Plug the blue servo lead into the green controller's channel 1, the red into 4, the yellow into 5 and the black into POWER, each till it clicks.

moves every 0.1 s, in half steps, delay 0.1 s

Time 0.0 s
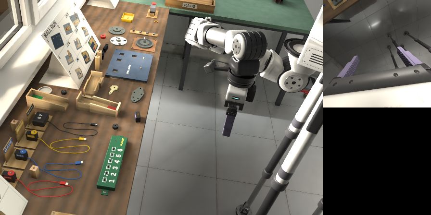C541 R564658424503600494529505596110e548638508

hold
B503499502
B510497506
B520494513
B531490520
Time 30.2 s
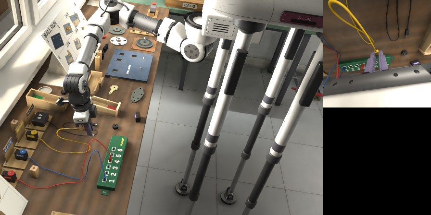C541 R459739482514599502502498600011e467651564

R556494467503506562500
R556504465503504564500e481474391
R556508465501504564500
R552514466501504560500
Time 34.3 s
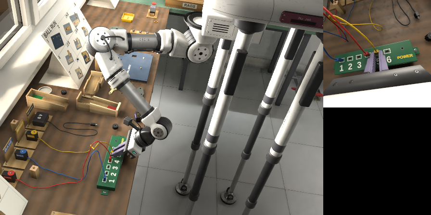C541 R482751468431572506510501600011e464656508

hold
hold
hold
hold
R504494500500500498500
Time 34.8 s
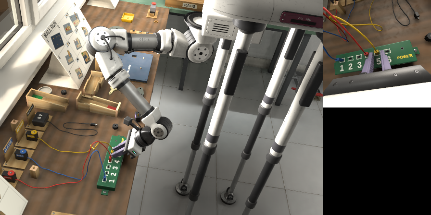C541 R482751468431572506510501600020e464656508

R510484500500500492500
R520460503499498478500
R528442507498498464500
R523440531496498452500
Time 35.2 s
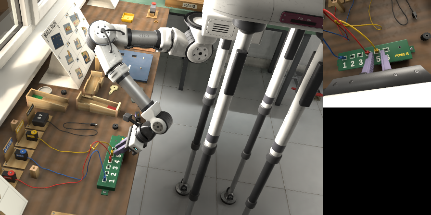C541 R485746469438578505509500600020e463653512

R509452555497500442504e501440682
R492466578497500436500e522452717
R476476587497498434506e543470724
R447488594495498432500e562494707
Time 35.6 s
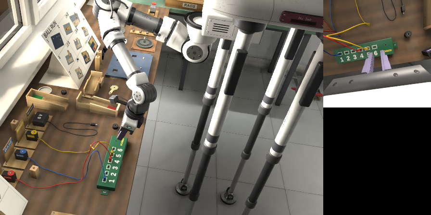C541 R485736483479598503508499600025e467639555

R419498596493498432508e566524673
R397506599493498434500e554552629
R393514597495498434509e528576577
R408526580495498434500e499586524
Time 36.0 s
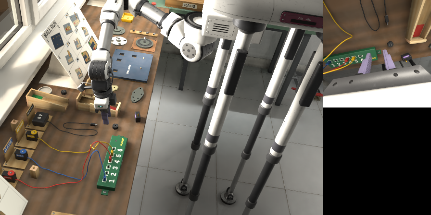C541 R467737502524597499506500600042e478648583

R429542559495496434508
R454552534497496438500
R473556519499496444500
R490542508500496462500
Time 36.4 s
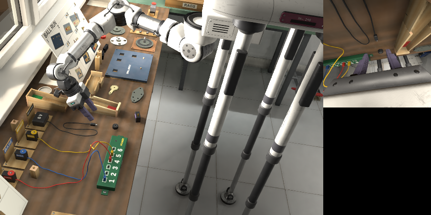C541 R455746511563577496505502600050e472667577

R496524504501498480500
R500508500
R500504500500500498505
hold
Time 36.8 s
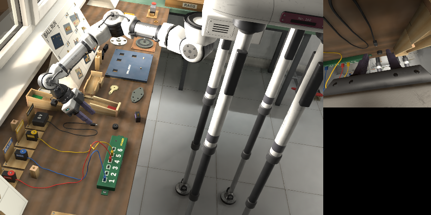C541 R455749511570571496504501600050e471672573

hold
hold
R500500500500500502497
hold
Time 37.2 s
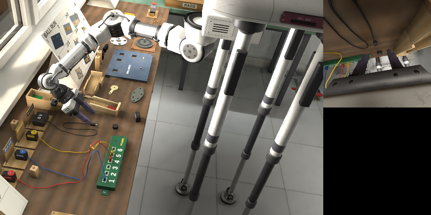C541 R455749511571571496505502600055e471672573

hold
hold
hold
hold
R502506500500500500475
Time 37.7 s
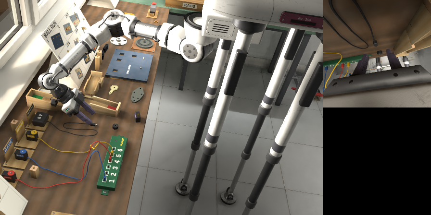C541 R455749511570571496505502600052e471672574

R502516500
R502530500
R502540498502500500500
R502536498
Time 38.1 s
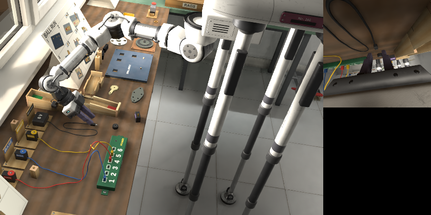C541 R455753511570571496505502600027e471673573

R502524500
R500512502
R500506500
hold
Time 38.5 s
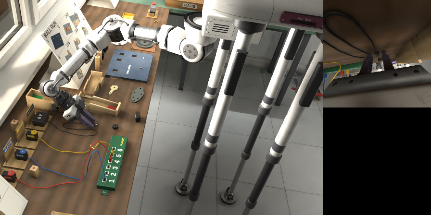C541 R455757511570571496505501600027e470677572

R500502500500500500473
hold
hold
hold
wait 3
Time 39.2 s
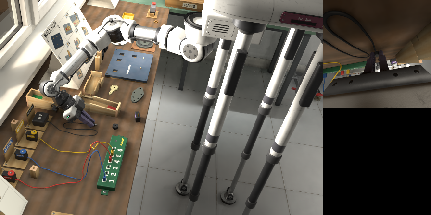C541 R455757511570571496504501600010e470677572

hold
hold
hold
R500496500500502502500
R502488500502502506500
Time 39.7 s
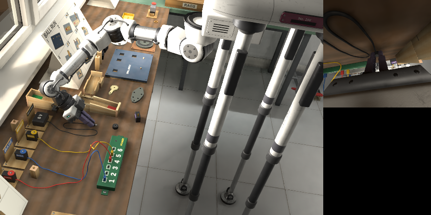C541 R455757511570571496505501600010e471676572

R506468494503502516500
R511450488505502528500
R517442481506506544500
R525446475507508554500e522400537
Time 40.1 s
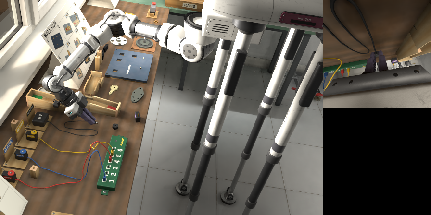C541 R456752510562578497506499600010e472670576

R534452470509508561500e521390521
R536456466509506563500e518392505
R538464466509508563500
R538470466509508563500e502416464
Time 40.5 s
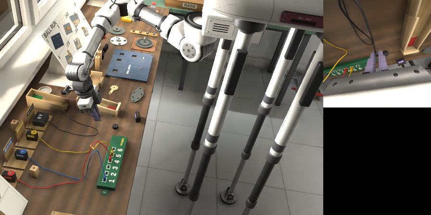C541 R463741504520598501513496599010e477644580

R542482464511508561500e484460451
R544492460511508563500e466488426
R544502458511508563500e447506389
R544504458511508565500e439518349
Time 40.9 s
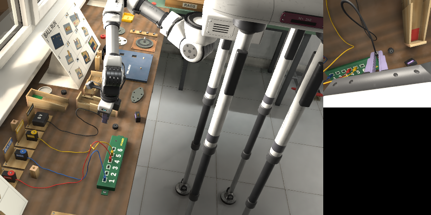C541 R472738496478597509520495598010e470638565

R544512460509508561500
R540518464507506556500e461550308
R529528473506504544500e480554333
R521534481504502534500e492556371
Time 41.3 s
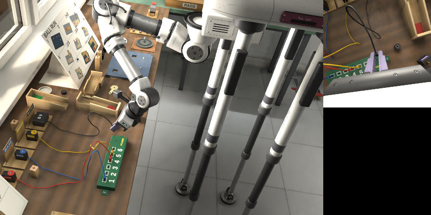C541 R480741489442580517526498597010e462647530

R512530491501502520500
R506518494502500510500
R502508498
hold
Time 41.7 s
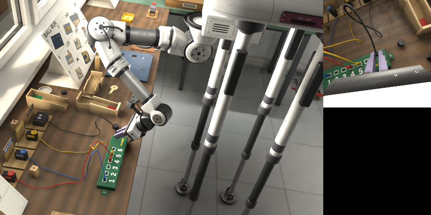C541 R483746487433572518527500596010e462654520

hold
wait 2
R500502502
R500506502
R500508502
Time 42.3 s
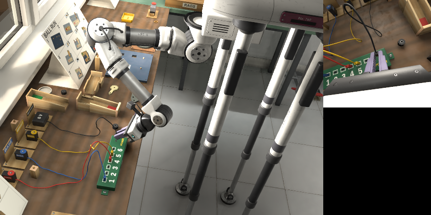C541 R483746487433572519527500596010e462654519

R500508500
R500508500
R500510500
R500510500
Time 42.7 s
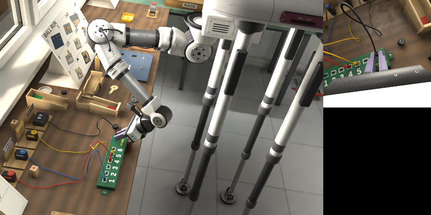C541 R483748487433572519527500596010e462656519

R500510500
R502510500
R500512502
R500512502
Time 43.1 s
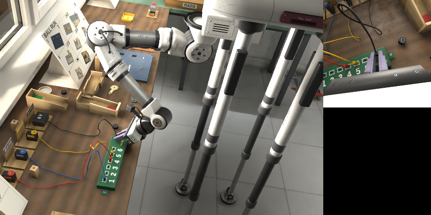C541 R483750487433571518527500596010e462657518

R500512502
R500514502
R500514502
hold
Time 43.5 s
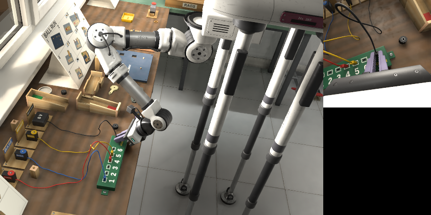C541 R483751487432571518526500596010e462658518

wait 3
R500504502
R500500502
hold
hold
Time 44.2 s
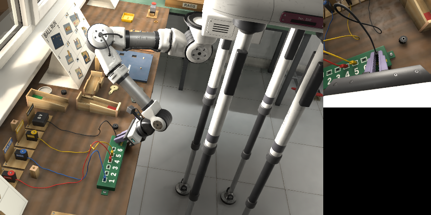C541 R483752487432571519527500596010e462658518

hold
R500498502500502500514
R500498502500502500510
hold
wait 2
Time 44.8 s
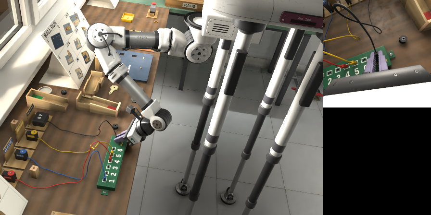C541 R483752487433572519527500596011e462658518

hold
hold
hold
R502496498500500496500
R508488498498500490500
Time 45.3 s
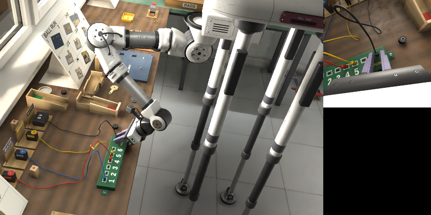C541 R483751487433572519527500596020e462658518

R520470499497500478504
R530450497496500464516
R540432496496500454500
R546424494496500452536e509438603
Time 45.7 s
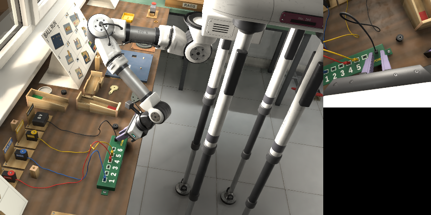C541 R486746486444581518527498596020e461651526

R546422494496500454500e515454595
R542426494496500460517
R530446495497500472500
R518470499499500484500
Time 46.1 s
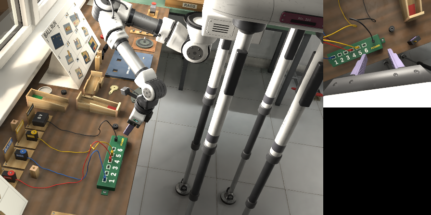C541 R495730485471594515525493597059e464640545

hold
R502498500
hold
hold
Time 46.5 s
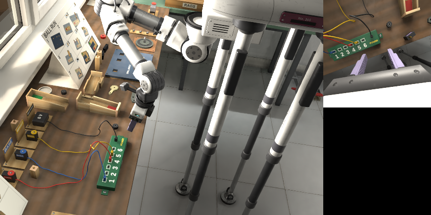C541 R498726485477596514525492597059e465639548

hold
hold
hold
hold
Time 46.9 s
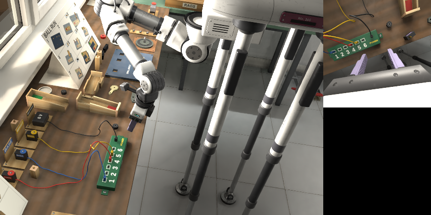C541 R498726485477596514525492597059e465639548

hold
hold
hold
hold
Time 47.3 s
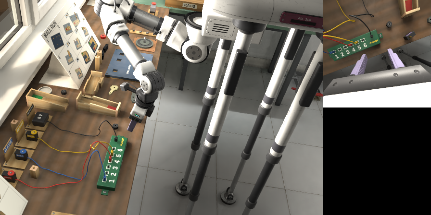C541 R498726485477596514525492597059e465639548

done
